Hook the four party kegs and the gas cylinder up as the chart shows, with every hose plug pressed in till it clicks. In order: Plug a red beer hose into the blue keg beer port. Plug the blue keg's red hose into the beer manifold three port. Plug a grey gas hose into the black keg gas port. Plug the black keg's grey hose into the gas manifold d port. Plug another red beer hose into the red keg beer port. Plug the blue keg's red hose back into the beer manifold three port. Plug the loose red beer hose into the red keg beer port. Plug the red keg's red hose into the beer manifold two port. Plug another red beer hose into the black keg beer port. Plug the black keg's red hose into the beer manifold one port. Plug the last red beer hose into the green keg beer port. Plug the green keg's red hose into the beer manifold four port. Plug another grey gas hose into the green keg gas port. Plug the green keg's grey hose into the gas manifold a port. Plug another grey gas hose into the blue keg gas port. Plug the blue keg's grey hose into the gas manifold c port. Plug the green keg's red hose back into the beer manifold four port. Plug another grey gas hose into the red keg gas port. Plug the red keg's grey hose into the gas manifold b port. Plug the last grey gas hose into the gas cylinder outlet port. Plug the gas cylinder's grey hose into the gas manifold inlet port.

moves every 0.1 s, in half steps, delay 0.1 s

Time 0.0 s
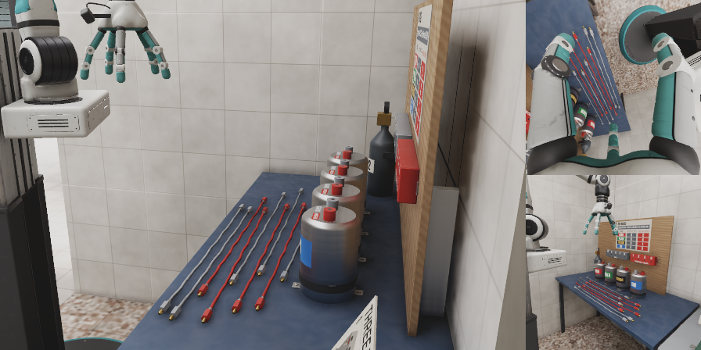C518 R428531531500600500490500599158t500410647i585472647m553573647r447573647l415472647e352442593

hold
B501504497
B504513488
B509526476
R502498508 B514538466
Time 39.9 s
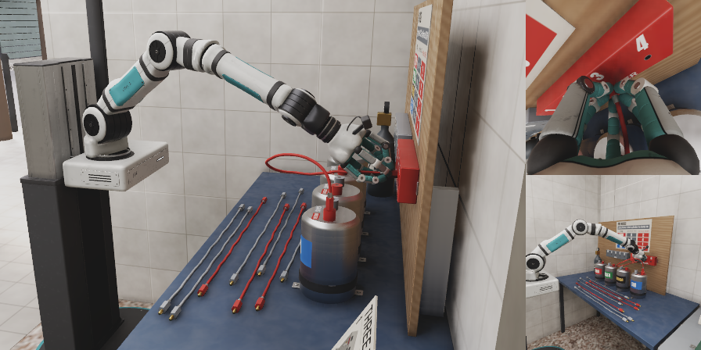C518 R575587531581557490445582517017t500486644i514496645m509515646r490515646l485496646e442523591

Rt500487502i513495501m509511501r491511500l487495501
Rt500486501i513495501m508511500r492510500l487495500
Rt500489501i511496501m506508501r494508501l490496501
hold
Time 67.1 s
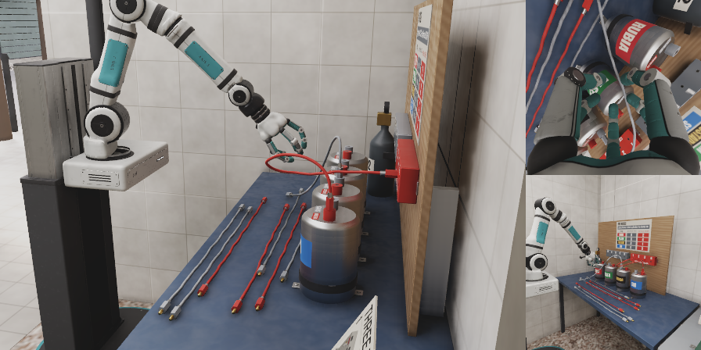C518 R529604639564577506568447449046t500469647i529491646m518525647r482525646l471490646e409493631

R519556596534516550500
R521570576532520551500
R522582557528524551500
R520586542523522547500
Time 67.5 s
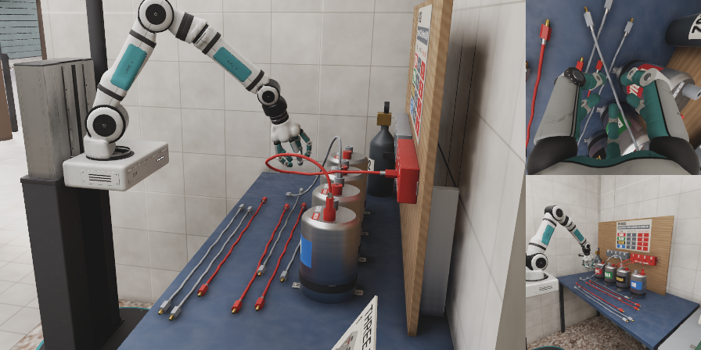C518 R533617661534592521571489431046t500469647i529491646m518525647r482525646l471490646e428502636

R518584531518518538500
R515568521512512528500
R507542512506506515500
R502518503503502505500
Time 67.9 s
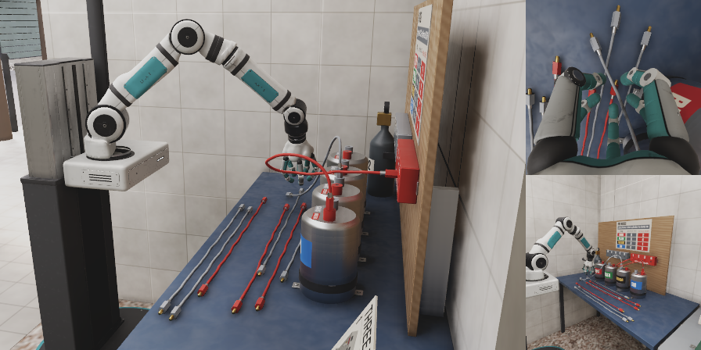C518 R536636669509595530560519422046t500469647i529491646m518525647r482525646l471490646e448517638

R498504501
R499498498500500500500
R499498498
hold
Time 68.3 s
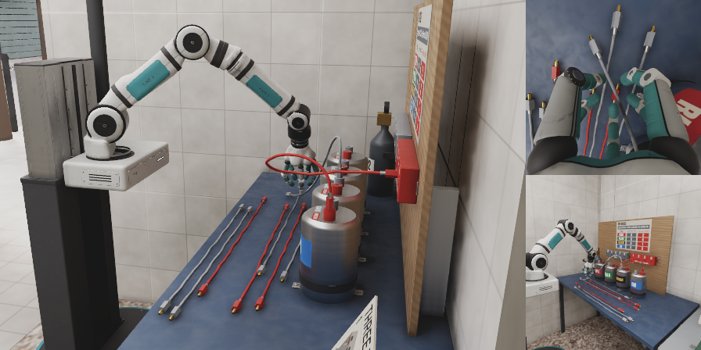C518 R537638670506595531558521422046t500469647i529491646m518525647r482525646l471490646e450519639

R497506499506502503500
R495520499517504509500
R495532496524506514500
R495536496531508517500
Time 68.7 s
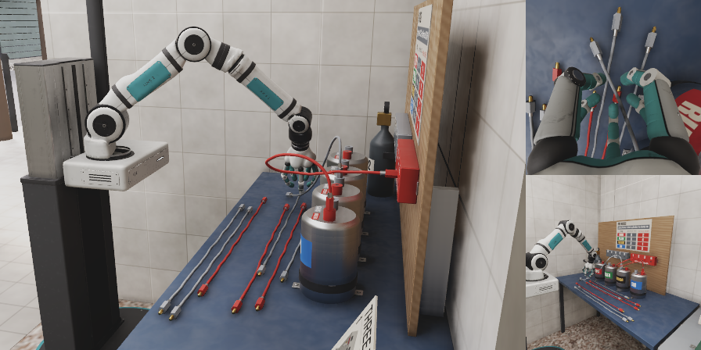C518 R536640670504593536556528422046t500469647i529491646m518525647r482525646l471490646e452522637

R495538496528508516500
R499536498517504509500
R501530502508502502500t500504500i497501500m498497500r501498501l503501500
R502522503t500508500i494502500m496494500r503495501l506502500
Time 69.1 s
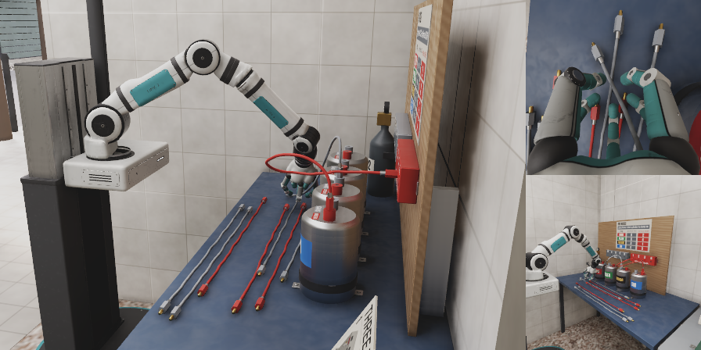C518 R536649670496585552549547426046t500469647i529491646m518525647r482525646l471490646e459531633

R502516499t500510500i491503500m495492500r505493500l509503500
R499506498500500500500t500511500i489503500m494491500r507491500l511504500
Rt500506500i490503500r507490500l510503500
Rt500506500i495502500m497495500r503495500l505502500
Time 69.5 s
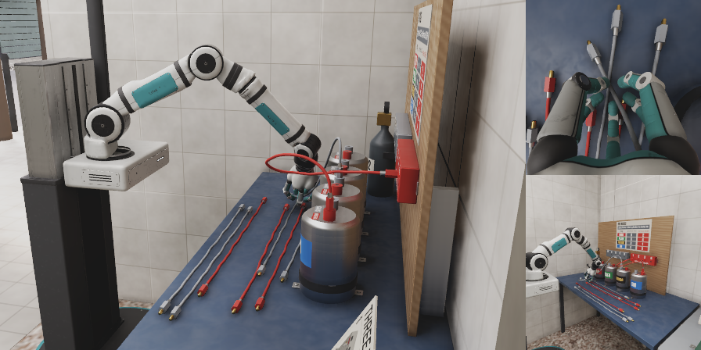C518 R536653670496585553548548427029t500479647i522493647m513518647r486519647l479493647e461534633

Ri496501500m497496500r503496500l504501500
Rt500505498i495502497m497495497r503496497l505502497
Rt500501500i498501500m499498500r502498500l502501500
Ri499500500r501499500
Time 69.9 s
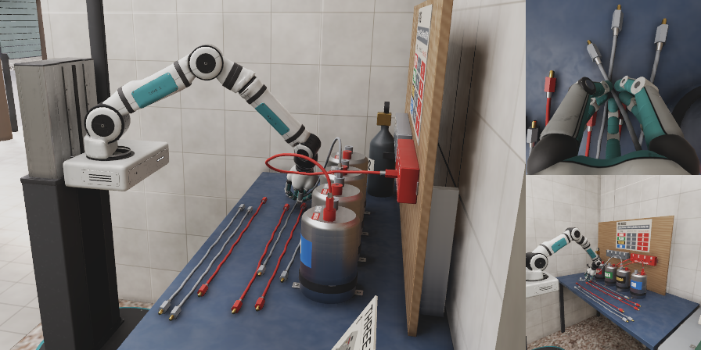C518 R536653670496585553548548427015t500485647i515495647m509513647r491513647l485495647e461534633

hold
hold
R496484500501502502500
R490460503502506508500
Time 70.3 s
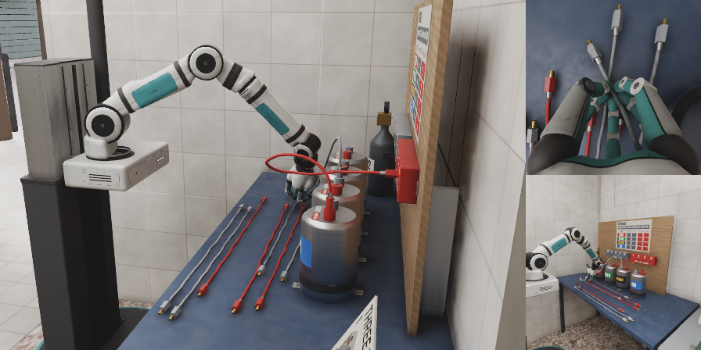C518 R536653670496585553548548427014t500485647i514495646m509512647r491512647l486496647e461534633

R485434506505508513500
R480416509506512518500
R477412520507514519500
R475418540507514519500
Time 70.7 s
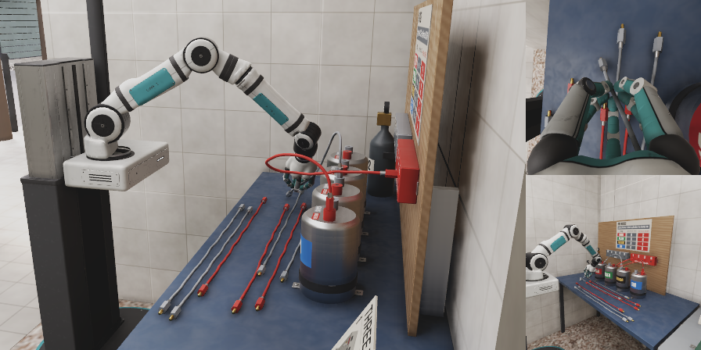C518 R534640672492583556539554425014t500485647i514495646m509512647r491512647l486496647e456527633

R477438560507514519500
R481468578507512519500
R485488581505510516500m499500499
R486496571503506510500
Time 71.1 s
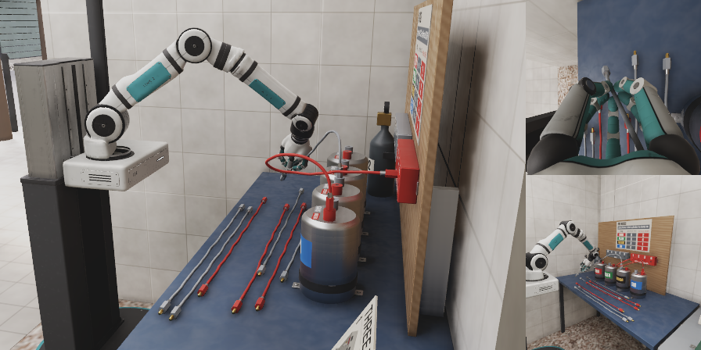C518 R529627685487578561522562425014t500485647i514495646m509512647r491512647l486496647e452522637

R485496562
R483498558
R484498549
R490498531
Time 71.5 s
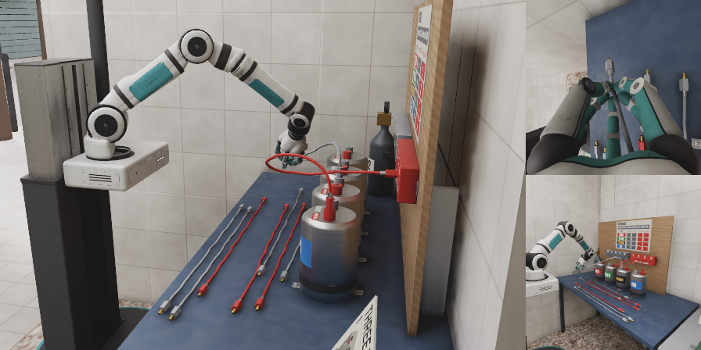C518 R526627700485577562517564425014t500485647i514495646m509512646r491512647l486496647e451522643

R495498515
hold
R497496499
Rr500500499
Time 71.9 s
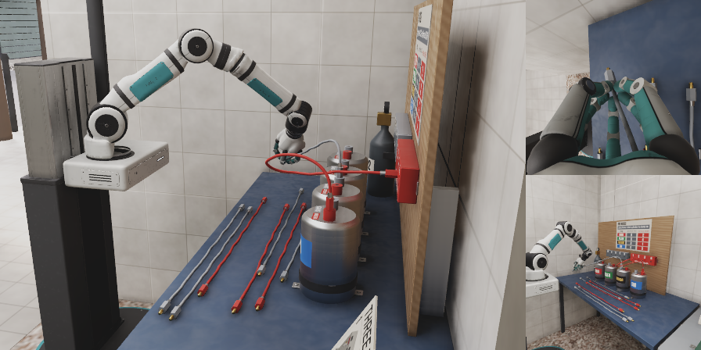C518 R525627704485577562517564425014t500485647i514495646m509512646r491512647l486496647e451522645

hold
hold
hold
hold
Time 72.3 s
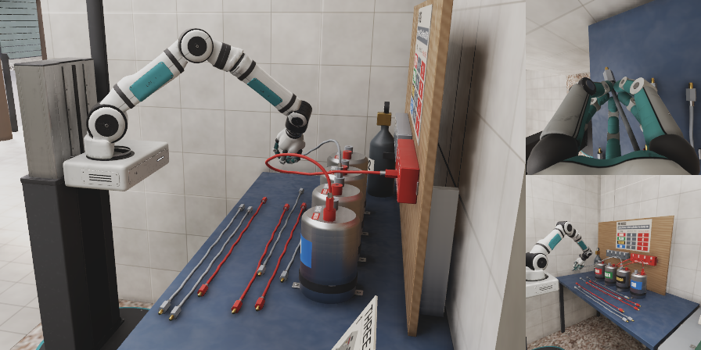C518 R525627704485577562518564425014t500485647i514495646m509512646r491512646l486496647e451522645

hold
hold
R497498502
R495498515t500498499i502500500m501501500r499501500l498499499
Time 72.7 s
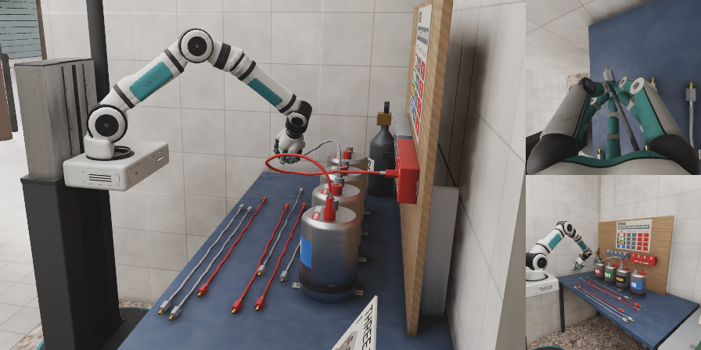C518 R525627704485577562518564425014t500485647i514495646m509512646r491512646l486496647e451522645

R491498528
R490498534r499501501l498499500
R489498532
R491496524
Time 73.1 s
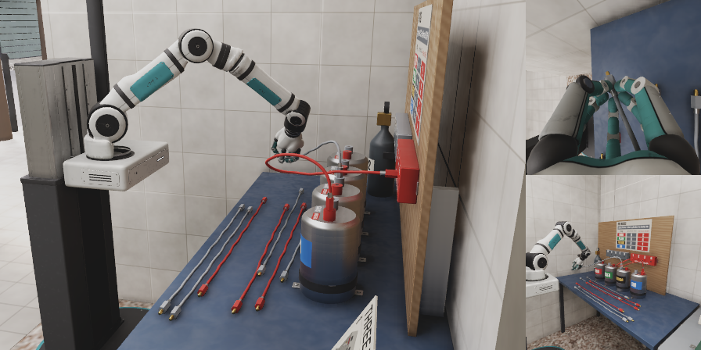C518 R524627710485577562518564425017t500483646i516495646m509513646r490513646l485495646e451522648

R495496515
hold
Rr500499499
R497498499
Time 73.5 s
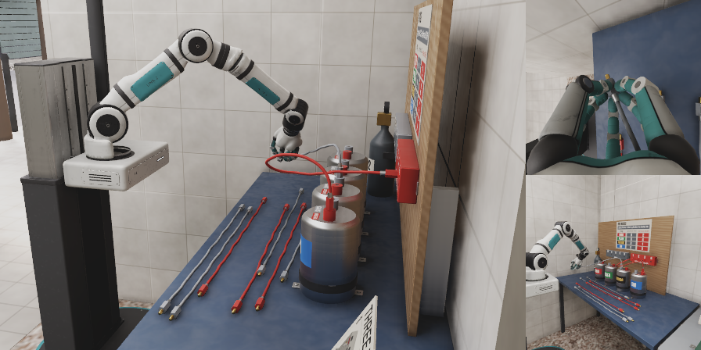C518 R523627713485577562517564425018t500483646i516495646m510514647r490514647l484495647e450522649

hold
hold
hold
Rm501499500
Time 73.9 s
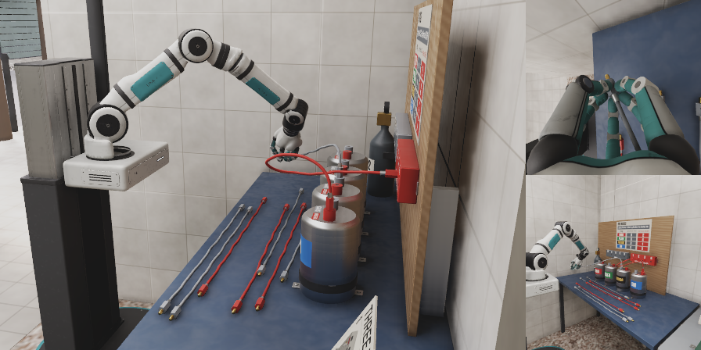C518 R523627713485577562518564425018t500483646i516495646m510514646r490514647l484495647e450522649

Rt500501501i498500500m501500500l502501500
Rt500504501i495501500l505502500
hold
Rt500499500i499500500l503501500
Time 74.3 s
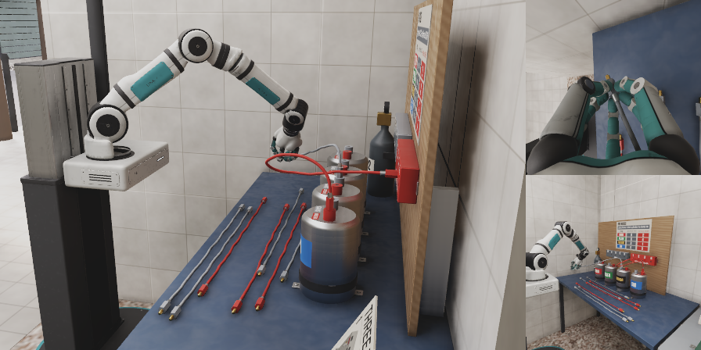C518 R523627713485577562518564425018t500485647i515495647m510514647r490514647l485496647e450522649

Rt500504497i493502496m495493496r505493496l507502496
Rt500509494i487504491m491488492r509488492l513504491
Rt500513493i482506488m488484489r511485489l517506488
Rt500508495i486505491m491487491r509488492l514505491
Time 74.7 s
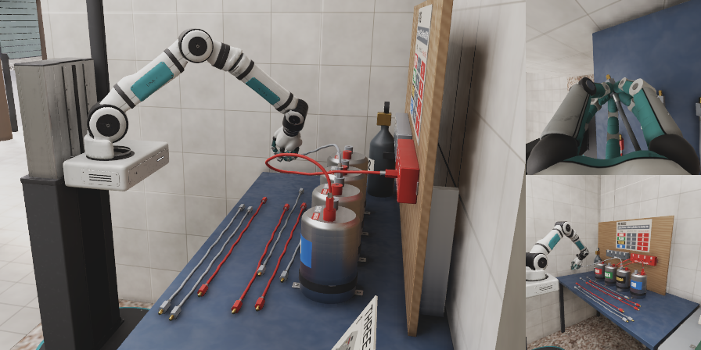C518 R523627713485577562518564425013t500488645i512496646m510513646r491512646l488496646e450522649

Rr509489492
Rt500507496
hold
Rl513505491
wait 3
R499492494502504499500
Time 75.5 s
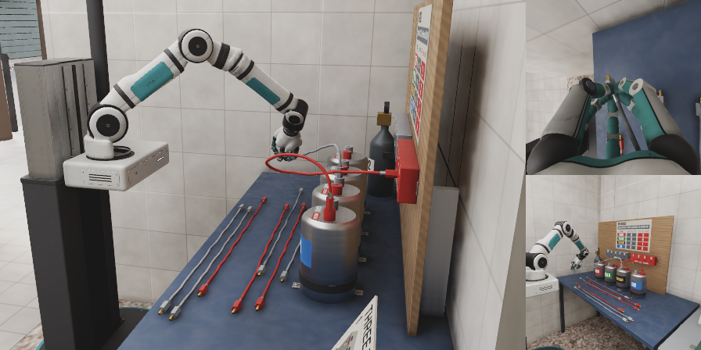C518 R523627713485577562518564425012t500488645i512496646m509513646r491512645l489496646e450522649

R499484482503510501500
R499466459504520502500
R501446434504532502500
R502430416506544503500r510490492l512506492
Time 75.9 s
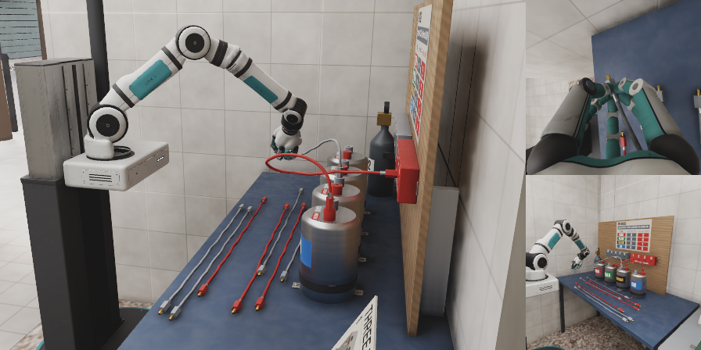C518 R523623709490576564511565425012t500488645i512496646m509513646r491512645l489496646e447519646

R503422406507552505500i485505491m490487491r511489492l513506492
R502420401509554504500t500509495i484505489m489486489r512488490l515507490
R501420402511554503500
R503422403512554500500
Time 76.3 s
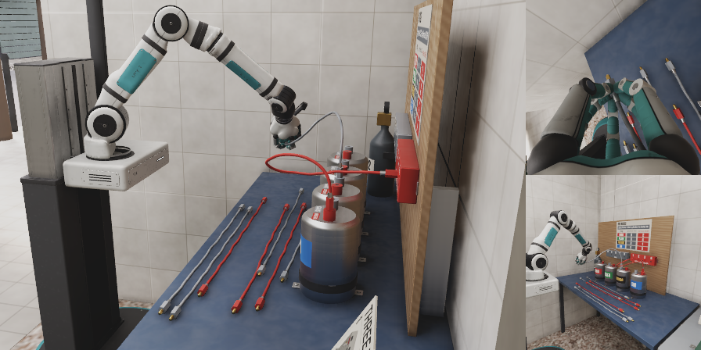C518 R525607689513572568481569430012t500488645i512496646m509513646r491512645l488496646e433505636

R505422402511554498500m489486490
R510426402512554497500
R516430400514554496500
R524436398515552498500
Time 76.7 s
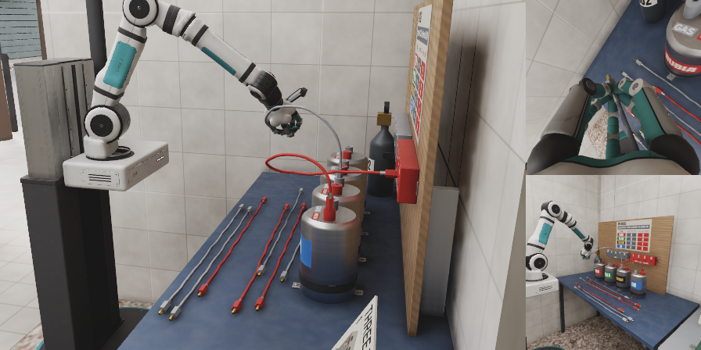C518 R527590668542565563456576451012t500488645i512496646m509512646r491512645l488496646e415495629

R532444396515552498500
R541454395517550497500
R549460397517548497500
R559470398518548499500
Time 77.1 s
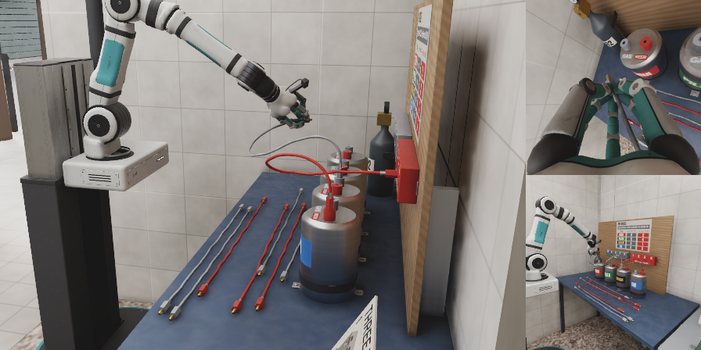C518 R535578645565557550444581481012t500488645i512496646m509513646r491512645l488496646e406493626

R565480402520546498500
R573490404520544498500
R577498406521542500500
R581504409521542500500
